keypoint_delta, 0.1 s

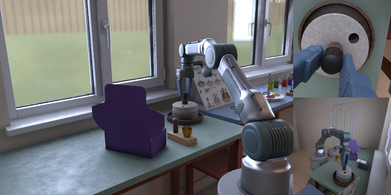R 219 366 1522, 0 100 0, 92 0 39, 30. Base. Camera 516, -1 24 97, 100 3 0

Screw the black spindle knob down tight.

R499500500506501502495501497 B500500500
